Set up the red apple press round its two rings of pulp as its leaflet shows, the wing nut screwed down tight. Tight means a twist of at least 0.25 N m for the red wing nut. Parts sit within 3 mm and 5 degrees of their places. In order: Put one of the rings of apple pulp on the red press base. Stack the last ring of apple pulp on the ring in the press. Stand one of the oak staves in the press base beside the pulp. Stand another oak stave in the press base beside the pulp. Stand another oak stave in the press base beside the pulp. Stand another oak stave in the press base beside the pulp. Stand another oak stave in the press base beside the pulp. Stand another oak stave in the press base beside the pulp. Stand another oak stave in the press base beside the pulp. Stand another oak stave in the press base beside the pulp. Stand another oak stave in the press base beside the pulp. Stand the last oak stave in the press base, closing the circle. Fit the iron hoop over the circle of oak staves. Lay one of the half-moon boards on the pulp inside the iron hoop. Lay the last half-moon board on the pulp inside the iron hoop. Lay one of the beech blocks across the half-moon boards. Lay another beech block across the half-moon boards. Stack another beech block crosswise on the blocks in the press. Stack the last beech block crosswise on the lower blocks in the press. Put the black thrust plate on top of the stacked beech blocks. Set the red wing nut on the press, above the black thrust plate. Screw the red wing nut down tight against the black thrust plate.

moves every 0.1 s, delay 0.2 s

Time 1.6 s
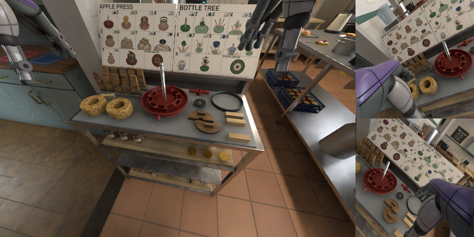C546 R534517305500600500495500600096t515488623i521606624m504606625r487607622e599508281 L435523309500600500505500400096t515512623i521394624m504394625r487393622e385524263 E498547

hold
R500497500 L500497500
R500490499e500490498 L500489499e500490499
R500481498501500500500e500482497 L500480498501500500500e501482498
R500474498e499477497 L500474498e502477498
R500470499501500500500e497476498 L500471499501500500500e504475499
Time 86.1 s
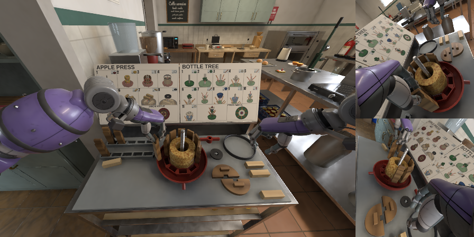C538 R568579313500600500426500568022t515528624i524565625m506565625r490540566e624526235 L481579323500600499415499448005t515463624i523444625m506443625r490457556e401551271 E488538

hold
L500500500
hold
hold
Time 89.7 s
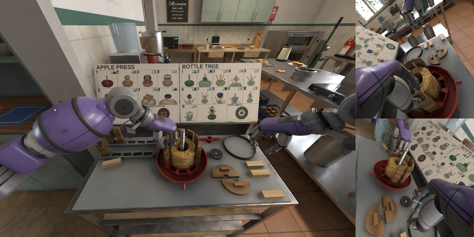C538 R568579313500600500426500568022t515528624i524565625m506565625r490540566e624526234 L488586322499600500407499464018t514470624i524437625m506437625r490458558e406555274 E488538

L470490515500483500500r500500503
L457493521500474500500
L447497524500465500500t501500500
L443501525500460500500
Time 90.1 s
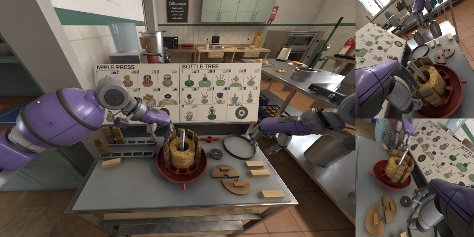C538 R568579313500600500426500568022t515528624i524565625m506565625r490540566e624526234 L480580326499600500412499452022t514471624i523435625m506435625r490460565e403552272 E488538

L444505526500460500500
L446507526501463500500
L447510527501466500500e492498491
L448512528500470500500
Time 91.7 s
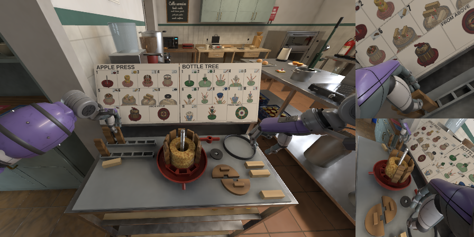C538 R568579313500600500426500568022t515528624i524565625m506565625r490540566e624526235 L424595354500600500509500400022t515471624i523435625m506435625r490460566e394555262 E488538

L499501499499502499500
Lt500496500i500504500m500505500
L499501500t500496500i500505500m500505500
Lm500505500
Lt500496500i500505500m500505500
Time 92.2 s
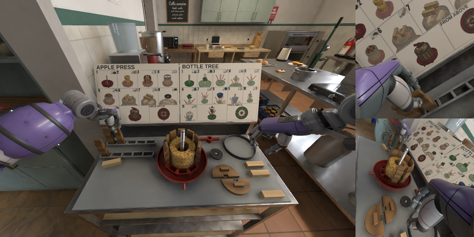C538 R568579313500600500426500568022t515528624i524565625m506565625r490540566e624526235 L424596354501600499507499400014t515468624i523439625m506439625r490460566e394555262 E488538

Lt500496500i500505500m500505500
Lt500501500i500505500m500500499
L500500500t500493498i499503499m500503498
L500499500t501485494i499505497m499506496r500500497
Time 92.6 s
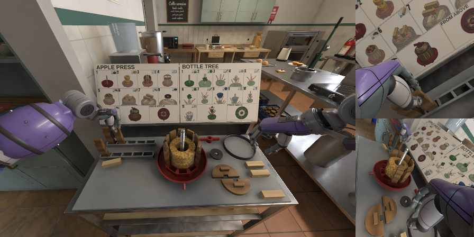C538 R568579313500600500426500568022t515528624i524565625m506565625r490540566e624526235 L424596354501600499507499400007t515466625i524443626m506444626r490460566e394555262 E488538

L500490500t502478492i498507496m499509496
L500480500m499509496r500500497
L501477499t502481493i498509497m500510496r500500497
L504479496500501500500
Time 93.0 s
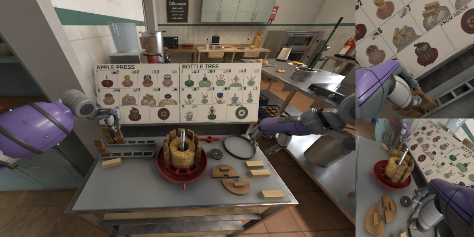C538 R568579313500600500426500568022t515528624i524565625m506565625r490540566e624526235 L424595354501600499507499400006t515464624i524444625m506444625r490459564e393554262 E488538

L514481488500504500500r500500497e495490498
L525484478500507500500
L535489469500508500500i498509496r500499497
L544492463499510500500
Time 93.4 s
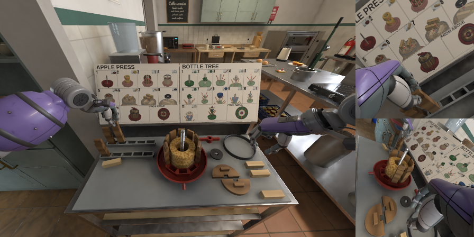C538 R568579313500600500426500568022t515528624i524565625m506565625r490540566e624526234 L427585352501600499504499400005t516464624i523444625m507444625r490459560e392550262 E488538

L547494462499510500500
L548495462499510500500r500499498
L549497462499510500500e506501507
L551498464500509500500e510501512
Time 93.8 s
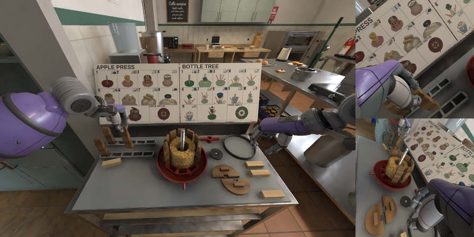C538 R568579313500600500426500568022t515528624i524565625m506565625r490540566e624526234 L444581337500600500491500400005t516464624i523444625m507444625r490459558e391550260 E488538

L552498466500508499500e515503517
L552499468499509499500e521504522
L551500473499510500500e526504524
L548501480500510500500e528504524
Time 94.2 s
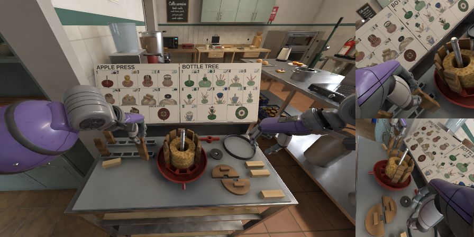C538 R568579313500600500426500568022t515528624i524565625m506565625r490540566e624526235 L466580321500600500478500403005t516464624i523444625m507444625r490458556e395551265 E488538

L539503490500510500500
L532505497500512500500
L522503503500512500500
L515503504500511499500
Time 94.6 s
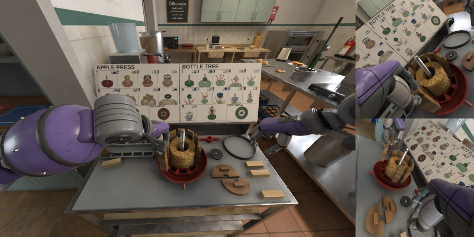C538 R568579313500600500426500568022t515528624i524565625m506565625r490540566e624526235 L484580313500600500465500406005t516464624i523444625m507444625r490458556e406553275 E488538

L508502503500508499500
L502501502
hold
L500500500
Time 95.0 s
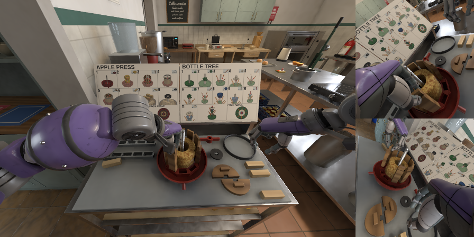C538 R568579313500600500426500568022t515528624i524565625m506565625r490540566e624526234 L493582314500600500449500414005t516464624i523444625m507444625r490458556e410554277 E488538

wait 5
L499500501
hold
L500500500
hold
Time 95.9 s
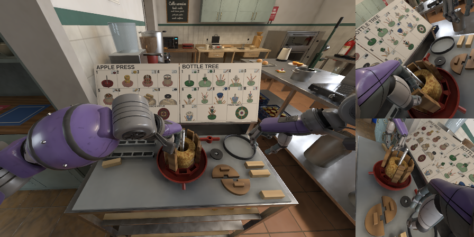C538 R568579313500600500426500568022t515528624i524565625m506565625r490540566e624526234 L493582314500600500449500414005t516464624i523444625m507444625r490458556e409554277 E488538

L500500500500501500500
L501500499502505502500
L502500499503508503500
L502501500502506502500
L501503500
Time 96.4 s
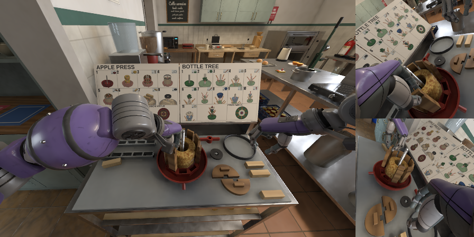C538 R568579313500600500426500568022t515528624i524565625m506565625r490540566e624526234 L493582314499600501446500416005t516464624i523444625m507444625r490458556e409554277 E488538

L500505500i499508497m498510495r500499500
L500506500
L500506500
L500505499
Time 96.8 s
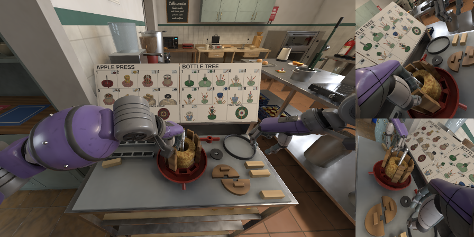C538 R568579313500600500426500568022t515528624i524565625m506565625r490540566e624526234 L494583314497600503442501419005t516464624i523444625m507444625r490458556e409554277 E488538

L500505500
L500506500
L500506500
L500505500
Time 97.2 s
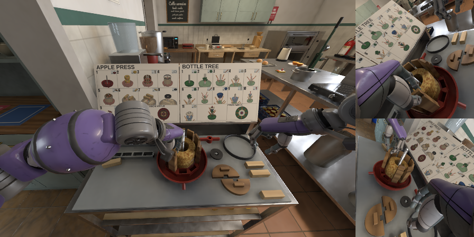C538 R568579313500600500426500568022t515528624i524565625m506565625r490540566e624526234 L494585314497600503442501419005t516464624i523444625m505445625r490457556e409556276 E488538

L500506500
L500505500
hold
hold
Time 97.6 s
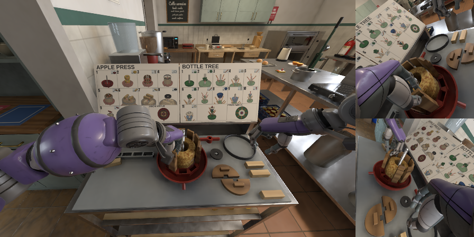C538 R568579313500600500426500568022t515528624i524565625m506565625r490540566e624526234 L494588314497600503442501419005t516464624i523444625m505445625r490457556e409557276 E488538

L500500500t501487496i499506498m500506497
Lt500496499i500502499m500502499
Lt500501500i500499500m500499500
Lt500501500i500498500m500499500
Lt500502500i500498500m500498500
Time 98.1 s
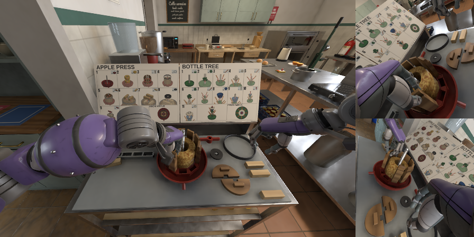C538 R568579313500600500426500568022t515528624i524565625m506565625r490540566e624526234 L494588314497600503442501419006t515465624i524443625m505444625r490457556e409557275 E488538

L500499500t500502500i500498500m500498500
L500491500t500506500i500494500m500492500r500501502
L499483500t500506500i500494500r500501505
L494483502500498500500t500504500m501494500r500501505
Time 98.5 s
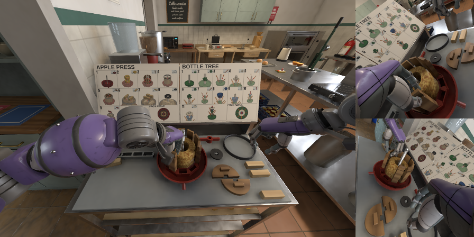C538 R568579313500600500426500568022t515528624i524565625m506565625r490540566e624526234 L494588314497600503442500419011t515467624i524441625m505442625r490457556e409557276 E488538

L485486505500496500500t500501500r500501505
L469490510500492500500r500501505e480490489
L455493514500488500500r500501504e472490480
L446497515499485499500r500501503
